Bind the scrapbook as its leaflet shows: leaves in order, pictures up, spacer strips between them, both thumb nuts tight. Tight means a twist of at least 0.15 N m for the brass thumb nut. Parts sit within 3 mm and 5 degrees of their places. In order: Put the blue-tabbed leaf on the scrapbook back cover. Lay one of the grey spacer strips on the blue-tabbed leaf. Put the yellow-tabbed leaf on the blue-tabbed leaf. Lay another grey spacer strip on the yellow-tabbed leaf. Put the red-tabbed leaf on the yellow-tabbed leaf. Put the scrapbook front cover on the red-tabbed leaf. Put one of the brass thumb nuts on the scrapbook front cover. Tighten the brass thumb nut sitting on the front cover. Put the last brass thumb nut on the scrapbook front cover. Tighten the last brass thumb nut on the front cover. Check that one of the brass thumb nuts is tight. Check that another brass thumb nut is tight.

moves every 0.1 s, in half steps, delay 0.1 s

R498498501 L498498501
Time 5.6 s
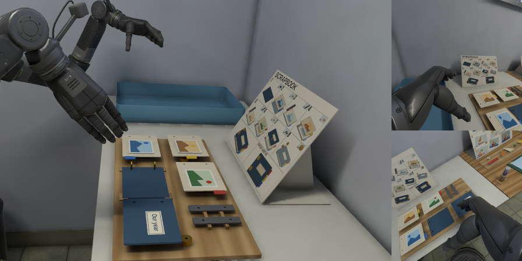C522 R456572438514568572576539448096t515488623i521606624m504606625r487607622l472604602e388576367 L458561594536566434407528477096t515512623i521394624m504394625r487393622l472396602e382607619

B505498497
B517492492
B530486485
B536482482
B532484484
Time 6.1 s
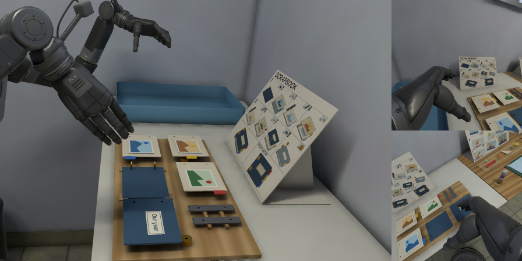C522 R464572431517568571574539445096t515488623i521606624m504606625r487607622l472604602e395576362 L473562587533565432406528481096t515512623i521394624m504394625r487393622l472396602e398607615

B520491490
hold
hold
hold
hold
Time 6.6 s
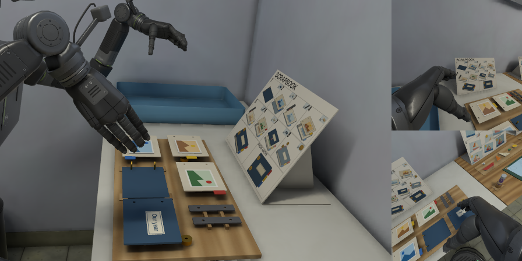C522 R467571428519568571574538444096t515488623i521606624m504606625r487607622l472604602e397576360 L478561584533565432406529482096t515512623i521394624m504394625r487393622l472396602e404606613

hold
hold
hold
hold
hold
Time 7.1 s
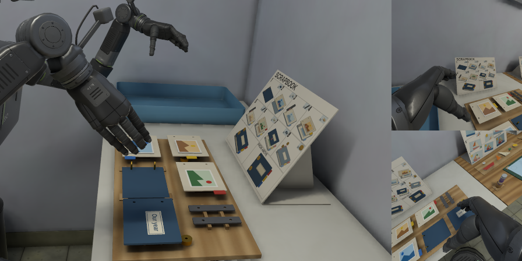C522 R469572428518568571573539444096t515488623i521606624m504606625r487607622l472604602e398576360 L480561583532566432406528482096t515512623i521394624m504394625r487393622l472396602e405607613

hold
hold
Rt500496499i500505498m500502499r500501500
Rt498488495i500512494m500509495r500506497l500502498
Rt501481488i500521486m500515490r500514492l499509494
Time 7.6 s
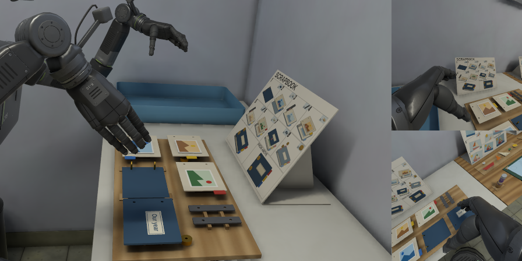C522 R469572428518568571573539444096t514484621i521610622m504609624r487609621l472605602e398576360 L480562583532566432406528482096t515512623i521394624m504394625r487393622l472396602e405607613

Rt501481486i500519485m500516488r500516489l499513490
Rt500487488i500512489m500515488r500516487l497519483
Rt500494494i500506494m500510492
Rt498498498r500507494l499507492
Rt500499499l500503496
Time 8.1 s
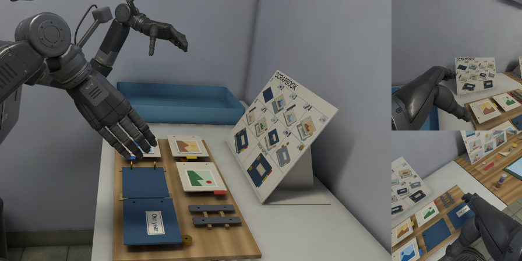C522 R469572428518568571573539444096t515464607i521630608m504630609r487629606l469623586e398576360 L480562583532566432406528482096t515512623i521394624m504394625r487393622l472396602e405607613

hold
R498498505502500499500
R500496513506500500500
R500494523515498501500
R502494537522498503500e509504501
R502490548529498505500
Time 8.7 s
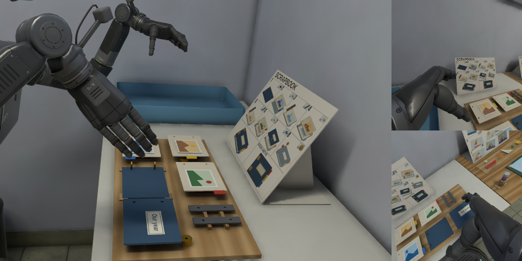C522 R469572431517563576574543448096t515464606i521630607m504630608r487631605l470623585e399577360 L480562583532566432406528482096t515512623i521394624m504394625r487393622l472396602e405607613

R500486561539496508500
R499482570546496511500e517512505
R497476577552496516500e519510506
R494466585558496520500e523514507
R490460588564496526500e529514511
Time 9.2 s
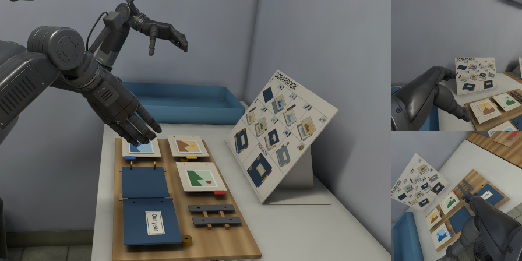C522 R469567449510530595569566471096t515464606i521630607m504630608r487631605l470623585e405581362 L480561583532566432406528482096t515512623i521394624m504394625r487393622l472396602e405607613

R487452589569496533500e532514514
R484446588572494543500e535514515
R485438584575494552500e538514518
R487436577579492562500e539512520
R490434569577490568500e542510523
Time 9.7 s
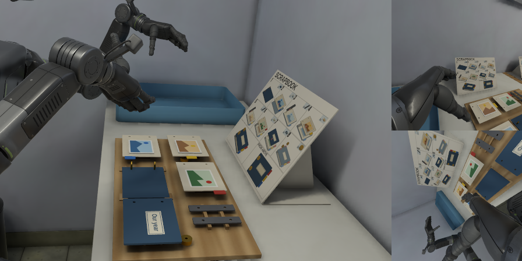C522 R467551472507470595540588525096t515464606i521630607m504630608r487631605l470623585e415584367 L480561583532566432406528482096t515512623i521394624m504394625r487393622l472396602e405606613

R494436561575488575500e546510528
R501438557574486584500e547506530
R511448549570484592500e547502532
R520458546567482600500
R526470544564480605500
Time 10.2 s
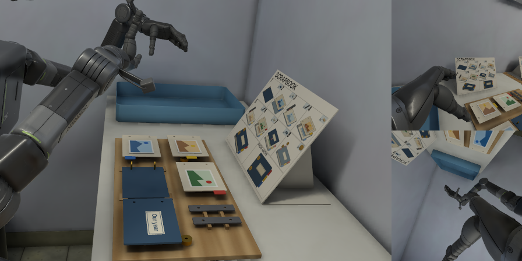C522 R469535486538431562476557579096t515464606i521630607m504630608r487631605l470623585e427585374 L480562583532566432406528482096t515512623i521394624m504394625r487393622l472396602e405607613

R530480543563478607500
R534494543560478610500
R535510545555478610500e546490546
R533526546552482607500e543486544
R528540545550486606500e540480548
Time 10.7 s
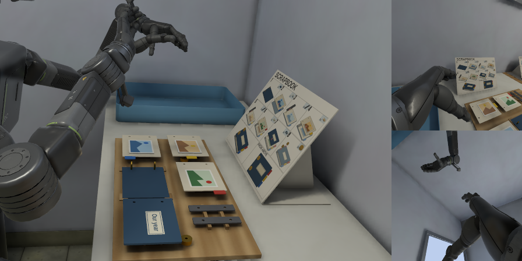C522 R480535497584466542447467578096t515464606i521630607m504630608r487631605l470623585e440583386 L480561583532566432406528482096t515512623i521394624m504394625r487393622l472396602e405606613

R526554544546490602500e537480546
R521560541542494597500e535478545
R516570539538500591500e533480546
R511572532536506585500e528478545
R505570526533510577500e525476546
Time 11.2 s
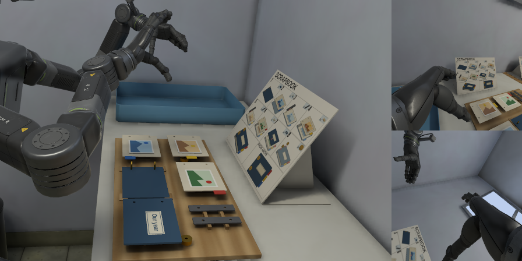C522 R487553508585526545500414550096t515464606i521630607m504630608r487631605l470623585e448578397 L480562583532566432406528482096t515512623i521394624m504394625r487393622l472396602e405606613

R498570518529514570500e522478539
R496568512526518561500e520476540
R496562506521522554500e518476538
R494556500518522547500e514478535
R490550495515522537500e511482532
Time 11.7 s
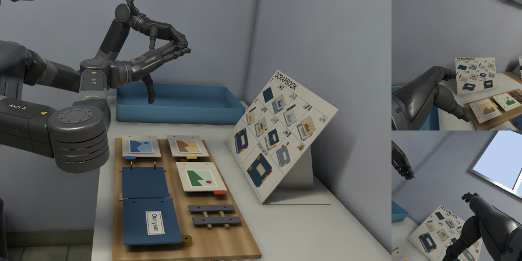C522 R486572512568559545554419524096t515464606i521630607m504630608r487631605l470623585e453572407 L480562583532566432406528482096t515512623i521394624m504394625r487393622l472396602e405607613

R491544493513522531500e510484528
R493534492510520524500e507482527
R492528490507516519500e505484520
R492520490505514515500e505488513
R495512491503510509500e503494509
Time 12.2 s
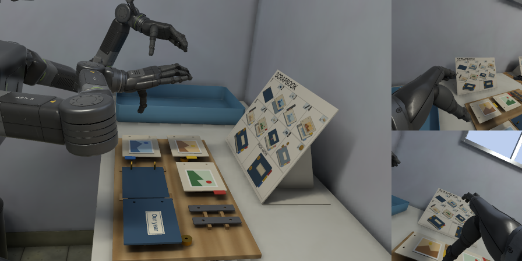C522 R484583511560569541574433505096t515464606i521630607m504630608r487631605l470623585e455568413 L480562583532565432406528482096t515512623i521394624m504394625r487393622l472396602e405607613

R498508494502506506500
hold
hold
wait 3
R497496497
R496494495
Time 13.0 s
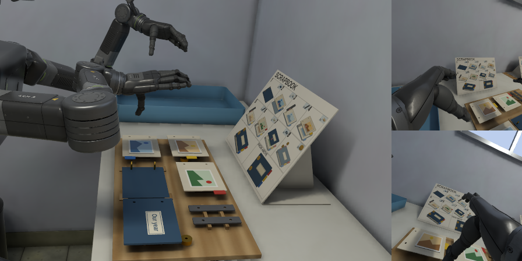C522 R484585510559571539577436501096t515464606i521630607m504630608r487631605l470623585e456569414 L480562583532565432406528482096t515512623i521394624m504394625r487393622l472396602e405607613

hold
hold
hold
R493510505494500506500t500505504i500493505m500495504r500495505l502495506
R485526512489500517500t500511509i500488510m500490509r500489509
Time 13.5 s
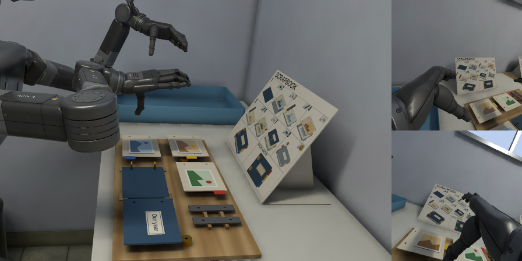C522 R483585510558572538578437502096t515464607i521629608m504629609r487630606l470622587e456568414 L480562583532565432406528482096t515512623i521394624m504394625r487393622l472396602e405607613

R474544522480500528500t500508507i500498501m501500500r500494505l501497503
R468560528473500537500t500509505i500495502m500498500r500495504l500498502e513492555
R461570535467498545500t500498499i500496503m500496503r500496503l500497502e512492566
R459576535466498548500t500499499i500497503m500496504e511500573
R459576535466498548500i500497503m500496504
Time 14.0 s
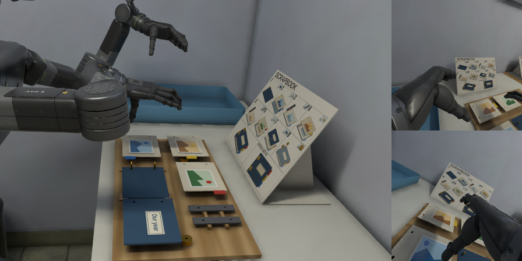C522 R474602517529594519594469513096t515472614i521619616m504622615r487619614l472614595e459567428 L480562583532565432406528482096t515512623i521394624m504394625r487393622l472396602e405606613

R464572531468500543500t500501501m500496503
R473554524476500534500
R480536515485500522500
R489516506493500511500t500502501
Rt500506503i500496502m500498501
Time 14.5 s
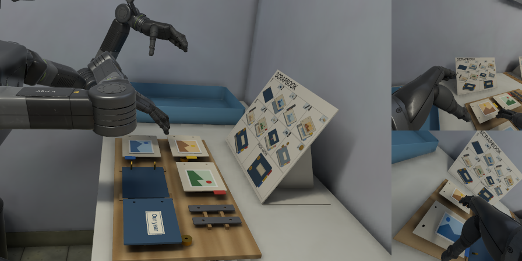C522 R467615523502600500599498517096t515474615i521618617m504618618r487619615l472612596e460571441 L480562583532566432406528482096t515512623i521394624m504394625r487393622l472396602e405607613

R499498498500500500500t500502501i500500499m500501500
Ri500501499
Rm500501499
Ri500501500
hold
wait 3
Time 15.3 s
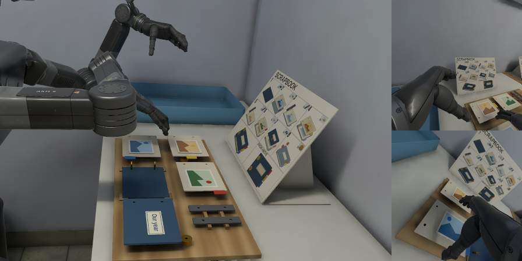C522 R467615523502600500599498517096t515476616i521618617m504618618r487619615l472613596e460571441 L480562583532565432406528482096t515512623i521394624m504394625r487393622l472396602e405607613

hold
R496512495
R494528494
R494546494500502500500
R496554495e500526500
R497546497
R497530497
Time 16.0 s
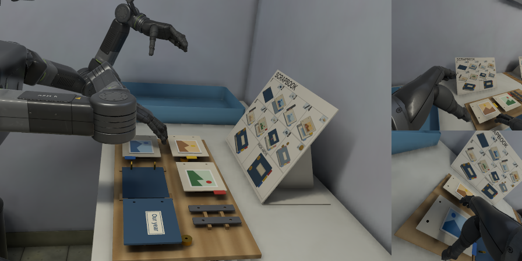C522 R467626522502600500599498516096t515476616i521618617m504618618r487619615l472613596e460577441 L480562583532566432406528482096t515512623i521394624m504394625r487393622l472396602e405606613

R497516497
hold
hold
Rt500501501i500497502m500498502r500497502l500492506
Rt500505503i500495503m500496503r500495503l500489508
